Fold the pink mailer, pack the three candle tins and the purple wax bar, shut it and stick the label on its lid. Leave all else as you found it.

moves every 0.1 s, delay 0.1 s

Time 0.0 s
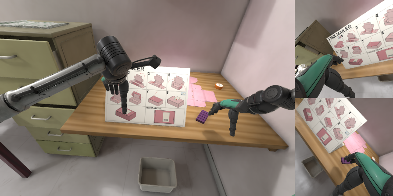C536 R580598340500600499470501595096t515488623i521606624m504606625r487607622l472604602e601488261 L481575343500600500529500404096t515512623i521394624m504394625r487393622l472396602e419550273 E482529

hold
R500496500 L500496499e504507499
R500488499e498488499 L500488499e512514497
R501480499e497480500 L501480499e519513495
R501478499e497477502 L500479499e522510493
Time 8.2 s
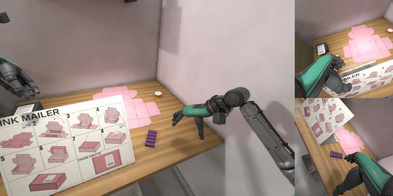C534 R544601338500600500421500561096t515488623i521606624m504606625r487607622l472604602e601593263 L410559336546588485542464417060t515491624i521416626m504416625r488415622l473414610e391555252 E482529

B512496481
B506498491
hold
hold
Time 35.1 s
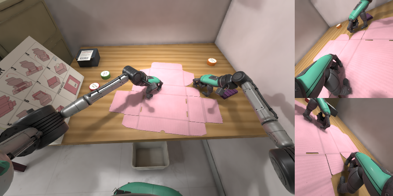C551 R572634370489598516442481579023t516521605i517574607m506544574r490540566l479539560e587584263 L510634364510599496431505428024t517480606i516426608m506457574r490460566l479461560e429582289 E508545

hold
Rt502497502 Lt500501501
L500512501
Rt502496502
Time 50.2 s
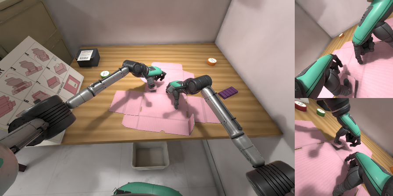C551 R531631354490599498470498596067t515490624i515600625m506544574r490540566l479539560e576595255 L514626377515598512421520441025t518481607i516426608m506457574r490460566l479461560e434577294 E508545

R497484478t500505501 L485464503t499500500e481486504
R495491467502500501500t500494498i500509498 L479461499t498499500
R495499460t500491497i500513497 L474478485
R495501463501500500500t500491498i500512498 L471500469
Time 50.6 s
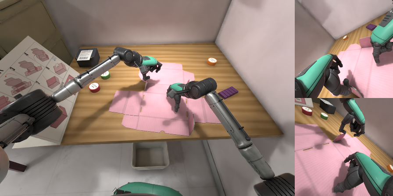C551 R529626343489599500471496595061t515494625i515597626m506544574r490540566l479539560e579597248 L506612377516598513422520441025t517481606i516425608m506457574r490460566l479461560e426573295 E508545

R496508477 L470513461t499500500
R498514492 L470514461
R500518499 L471514461
R501517500 L471514460
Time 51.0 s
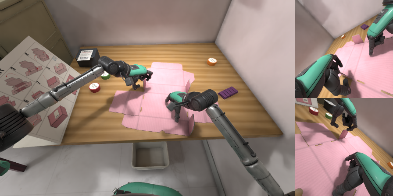C551 R528630335489599501471496595071t515488623i515604624m506544574r490540566l479539560e582600240 L494616362516598513422520441024t516481606i516425608m506457574r490460566l479461560e409575285 E508545

R501512499 L471513460
R501512498 L471514460
Rt500503501 L472516461
Ri500502499 L473517462
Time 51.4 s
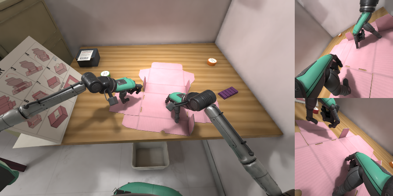C551 R528631336490599499470497596073t515485622i515604624m506544574r490540566l479539560e581600241 L481622345516598513422520441024t516481606i516425608m506457574r490460566l479461560e394572272 E508545

Rt500504501i500503499 L477523463
L483528466
Rt500505502 L491528479
L497523493
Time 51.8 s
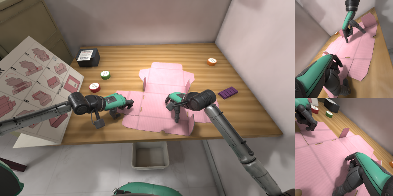C551 R528631336490599499470498596074t515486622i515606624m506544574r490540566l479539560e581600241 L473630331516598513422520441024t516481606i516425608m506457574r490460566l479461560e384565260 E508545

L500513500
Rt501505502
L501507501t501501501
Rt500505501 Lt501502501
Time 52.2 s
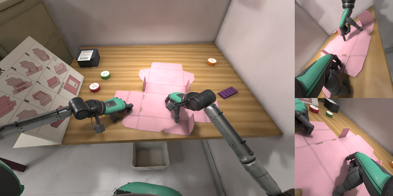C550 R528631336490599499470498596073t515487623i515607623m506544574r490540566l479539560e581600241 L472635330516598512422520441023t516479605i516425608m506457574r490460566l479461560e384566260 E508545

Ri500499500
Rt500505502 L503504501t501502502
L506502501
Rt500505502i500499501 L511501500t502502502
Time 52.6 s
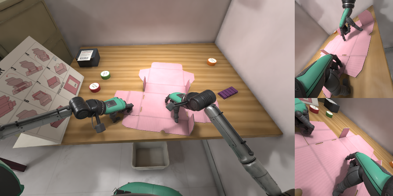C551 R528631336490599499470498595073t515487622i515607623m506544574r490540566l479539560e581600241 L472634330515598512421519441024t515480606i516425608m506457574r490460566l479461560e384566260 E508545

L515501499
Rt500506502i499498501 L511499499
L506496500
Rt500507502 L505490500
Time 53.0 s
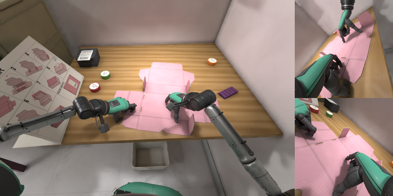C551 R528631336490599499470498595073t515487622i515606623m506544574r490540566l479539560e581600241 L476634329515598512421519441026t514482607i516425608m506457574r490460566l479461560e385568260 E508545

L507484500t504499499
L510479499e499494504
Ri501498501 L515476498t505498498
Rt501508502 L523475498t506497498
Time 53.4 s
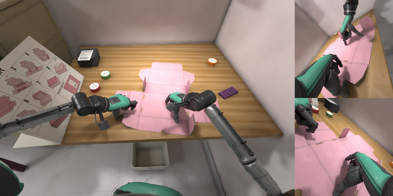C551 R529631336490599499470498595073t515487622i515606624m506544574r490540566l479539560e582600241 L478627329515598512421520442027t514483608i516425608m506457574r490460566l479461560e385567261 E508545

L530477497
Rt501507502 L537483496t507497498
Rt501503501 L540493496t507498499
Rt500499500 L538506496
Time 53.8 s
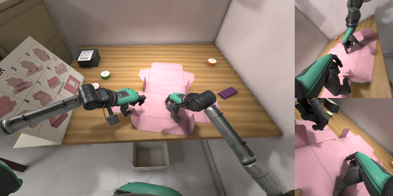C550 R529632336490599500470497595071t515489622i515606624m506544574r490540566l479539560e581600241 L489618328516598512421520442023t518479605i516425608m506457574r490460566l479461560e388570265 E508545

Rt499495499 L534515496
L530521496t500503501
L527521497t499502501
L522524498t498502501
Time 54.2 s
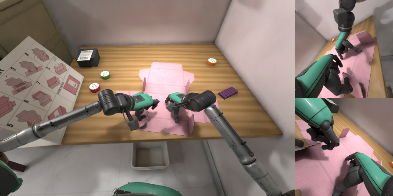C551 R528631336489599500470497595075t515484621i516605624m506544574r490540566l479539560e581600240 L503623325516598512421520441024t521480605i516425608m506457574r490460566l479461560e399581268 E508545

Rt499500500 L517525499t498501501
Rt499501500i499500500 L511519499t498501501
L505510500
hold
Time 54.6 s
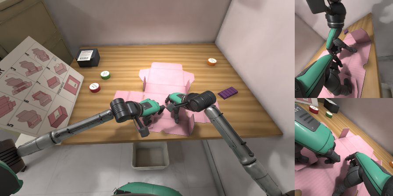C551 R528632336489599500470497595076t515483620i515605624m506544574r490540566l479539560e581600240 L509632325516598512421520441025t518481606i516425608m506457574r490460566l479461560e406587267 E508545

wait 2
L499502501
L496492501
R501507499500498500500 L492481502
R500495502500488500500 L490473503
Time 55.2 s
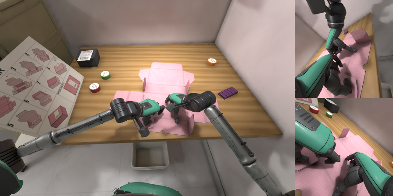C551 R528632336489599500470497595076t515484620i515606624m506544574r490540566l479539560e581600240 L508631324516598512421520441025t518481606i516425608m506457574r490460566l479461560e405587267 E508545

R498484508499477500500i501500500 L490471502
R492483521499471500500t499501501 L485465503t498499500
R488491530499472499500t500503502 L478461505
R490503522499482500500 L469474514500499500500
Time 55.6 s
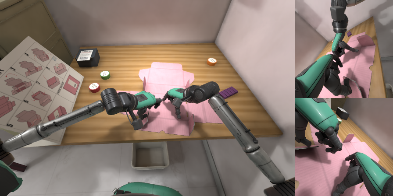C551 R527628338490599496450498587074t514484621i515604624m506544574r490540566l479539560e584595249 L504620325516598512422520441025t518482607i516425608m506457574r490460566l479461560e400581269 E508545

R496513509 L463490525500497500500
R500519500 L460498530499496500500
R501519499 L460499531499496500500
R501513499 L459502531500496500500
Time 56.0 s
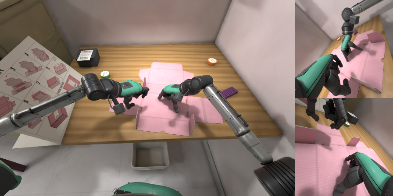C551 R524631345492599493433500574071t515487622i516604624m506544574r490540566l479539560e581593256 L489611334515598512424520439025t516481607i516425608m506457574r490460566l479461560e391572268 E508545

Rt500502501i499503499 L459507531500496500500
Rt501503501 L459513530
R502513499499500499500i500504498 L460518528
R502512498 L461522526
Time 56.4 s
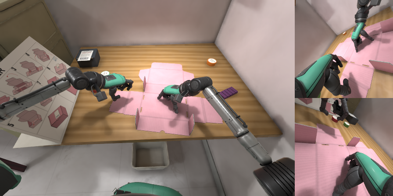C550 R524632346491599494433498574073t515485622i515604624m506544574r490540566l479539560e580593257 L474613346515598513427520435025t516481607i516425608m506457574r490460566l479461560e387566267 E508545

Rt501505502 L463526524
Rt500505502 L473535518
Rt500506501 L484542511e507512502
L494538505
